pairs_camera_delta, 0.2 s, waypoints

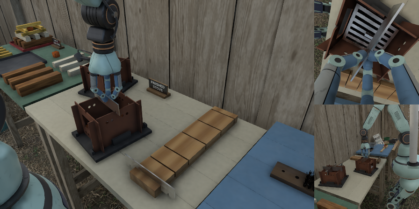R -154 -24 764, -3 85 53, 78 -31 55, 0, tips 0 -8 147, 6 6 145, -5 6 146. Base. Camera 543, -3 -84 -54

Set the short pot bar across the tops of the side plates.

position x=+0 y=+5 z=+4 rotation rx=+0.1 ry=+0.0 rz=+0.0 grip=+6 thumb thumb_x=+0 thumb_y=+16 thumb_z=-9 index index_x=-16 index_y=-11 index_z=-12 middle middle_x=+17 middle_y=-12 middle_z=-12
